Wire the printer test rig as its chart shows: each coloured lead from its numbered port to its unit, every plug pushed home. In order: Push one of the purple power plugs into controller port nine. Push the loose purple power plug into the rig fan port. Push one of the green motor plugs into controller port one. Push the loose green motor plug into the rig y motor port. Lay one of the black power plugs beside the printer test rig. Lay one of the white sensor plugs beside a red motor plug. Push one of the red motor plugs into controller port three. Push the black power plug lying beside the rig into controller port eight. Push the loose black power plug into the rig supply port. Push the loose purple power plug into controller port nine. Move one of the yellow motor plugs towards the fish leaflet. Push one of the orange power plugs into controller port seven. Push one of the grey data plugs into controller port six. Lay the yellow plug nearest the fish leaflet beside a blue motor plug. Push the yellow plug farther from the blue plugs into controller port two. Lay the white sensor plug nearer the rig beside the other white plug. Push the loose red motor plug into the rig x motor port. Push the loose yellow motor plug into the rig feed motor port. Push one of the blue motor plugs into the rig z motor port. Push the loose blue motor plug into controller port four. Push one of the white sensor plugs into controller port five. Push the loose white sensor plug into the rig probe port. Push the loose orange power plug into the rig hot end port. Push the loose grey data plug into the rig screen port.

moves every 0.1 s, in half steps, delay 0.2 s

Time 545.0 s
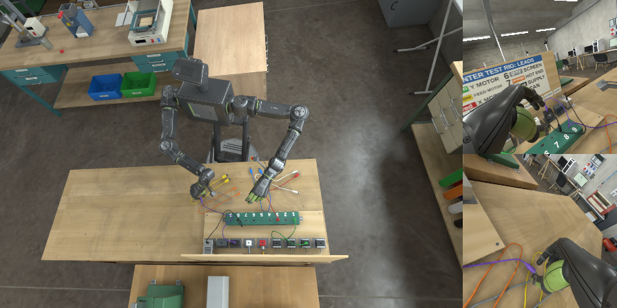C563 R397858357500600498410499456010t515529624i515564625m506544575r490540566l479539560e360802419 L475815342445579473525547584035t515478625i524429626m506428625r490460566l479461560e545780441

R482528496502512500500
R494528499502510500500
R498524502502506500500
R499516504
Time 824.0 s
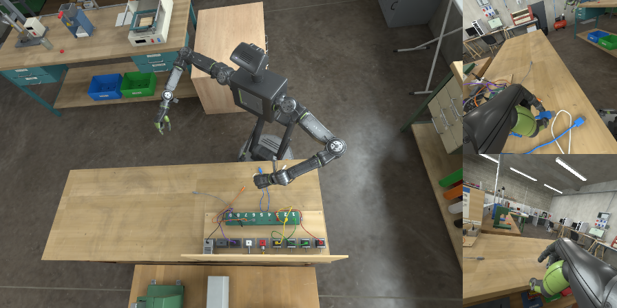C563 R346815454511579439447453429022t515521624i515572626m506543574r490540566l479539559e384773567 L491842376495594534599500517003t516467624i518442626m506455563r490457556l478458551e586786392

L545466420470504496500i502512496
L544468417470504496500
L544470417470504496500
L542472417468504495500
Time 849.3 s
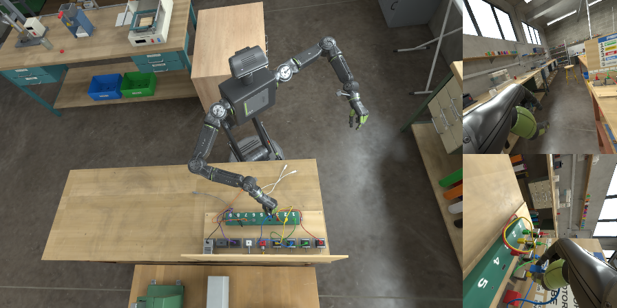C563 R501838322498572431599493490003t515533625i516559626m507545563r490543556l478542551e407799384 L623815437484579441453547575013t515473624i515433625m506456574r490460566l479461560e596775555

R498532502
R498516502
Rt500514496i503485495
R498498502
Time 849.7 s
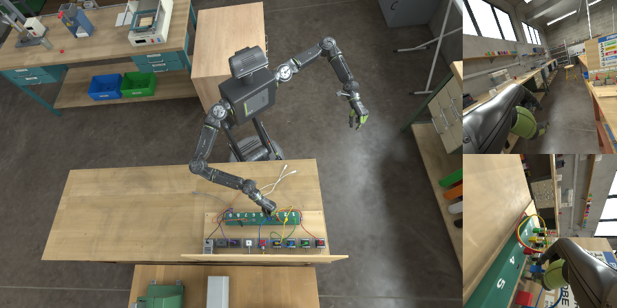C563 R500848321498572431599493490003t515533625i516559626m507545563r490543556l478542551e407803385 L623815437484579441453547575013t515473624i515433625m506456574r490460566l479461560e596775555

hold
hold
hold
R497508504495506495500t502516495i501483494
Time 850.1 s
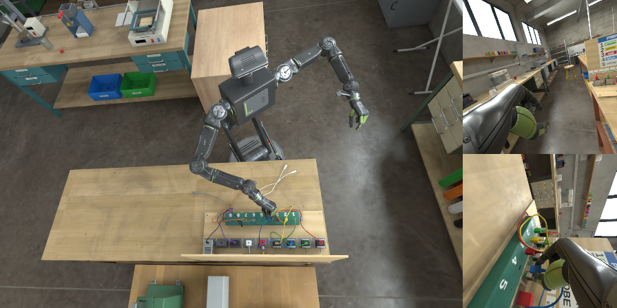C563 R500848321498572431599493490003t513533625i517558626m507545563r490543556l478542551e407803385 L623815437484579441453547575013t515473624i515433625m506456574r490460566l479461560e596775555

R497518504492512488500i502483494
R497514504494508491500t503518494i503481493
Rt504517495i503483494
hold
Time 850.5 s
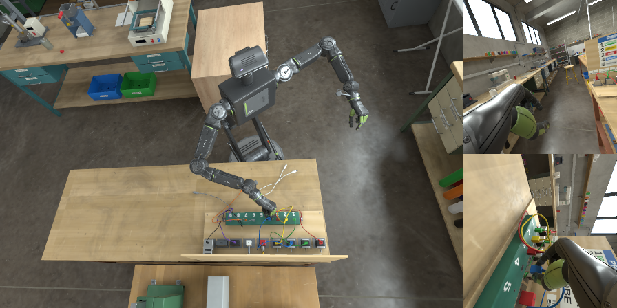C563 R500851322498570429598488486003t513533625i516558626m507545563r490543556l478542551e407808387 L623815437484579441453547575013t515473624i515433625m506456574r490460566l479461560e596775555

hold
hold
R498502502502496502500
R498504500501492504500
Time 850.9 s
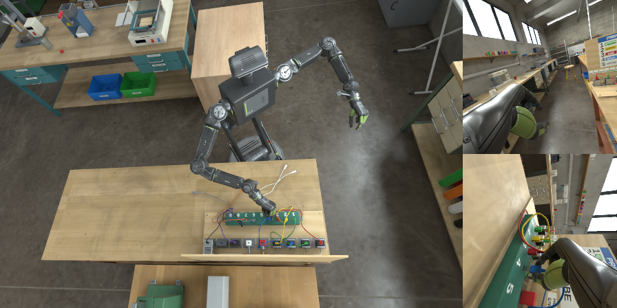C563 R500851322499569428598487486003t514533625i516558626m507545563r490543556l478542551e407808387 L623815437484579441453547575013t515473624i515433625m506456574r490460566l479461560e596775555

R498506500
R496508501500496502500
R495510503
R494510501
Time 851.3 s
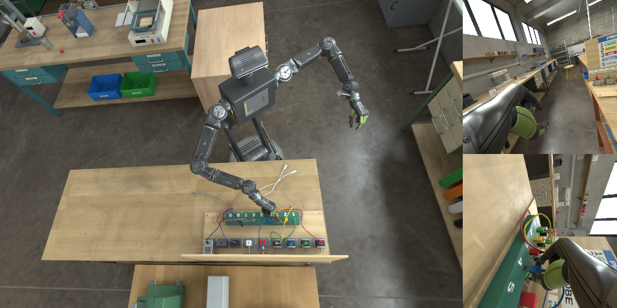C563 R500852321500570428599489489003t514533625i516558626m507545563r490543556l478542551e407807387 L623815437484579441453547575013t515473624i515433625m506456574r490460566l479461560e596775555

Rt503519494i503481493
R494506501t503522492i503478491
Rt503525491i504475490
Rt504527489i505473488
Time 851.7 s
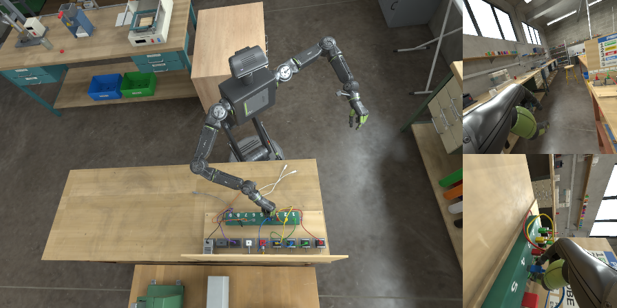C563 R500853322501569428599489491003t514533625i516559626m507545563r490543556l478542551e406808387 L623815437484579441453547575013t515473624i515433625m506456574r490460566l479461560e596776555

R494506501502502500500t505531487i506469485
R494514501t505532486i505467483e502498498
R494522501i506467483
R492528500
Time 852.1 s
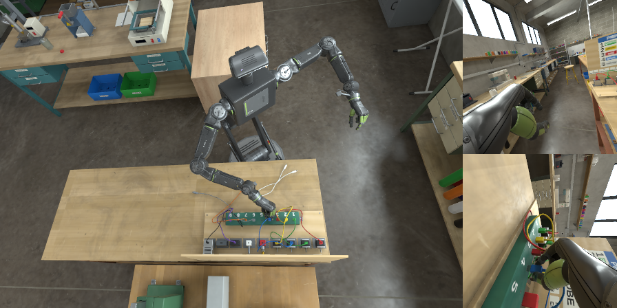C563 R500853322501570428599489490002t513535625i516559627m507545563r490543556l478542551e406808387 L623815437484579441453547575013t515473624i515433625m506456574r490460566l479461560e596776554

R489530502
R488536500
R488540500
hold
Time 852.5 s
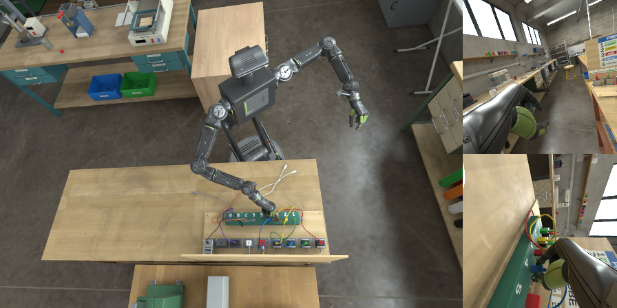C563 R500856322501569428599488490001t509536624i515560627m507545563r490543556l478542551e407809387 L623815438484579441453547575013t515473624i515433625m506456574r490460566l479461560e597775554

hold
R493518496
R495506497
R496500497
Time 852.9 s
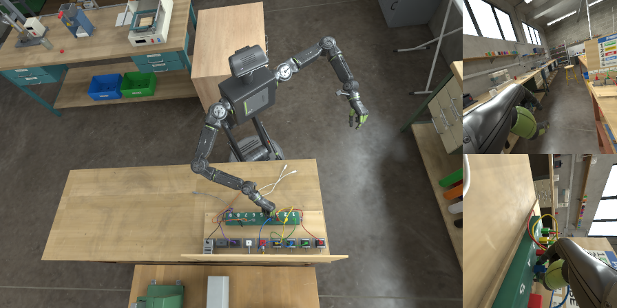C563 R500856322501569427599488490000t506538623i515560627m507545563r490543556l478542551e407809388 L623815438484579440453547575013t515473624i515433625m506456574r490460566l479461560e597776554

R498496498
hold
hold
hold
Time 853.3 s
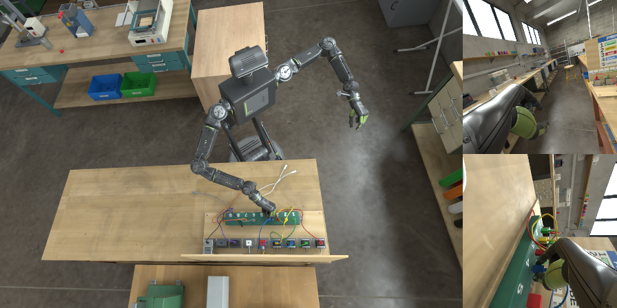C563 R500856322500570429599489490001t509537624i516560627m507545563r490543556l478542551e407808387 L623815437484579441453547575013t515473624i515433625m506456574r490460566l479461560e597776554

R494508499
R490516498
R488524500
R488532500
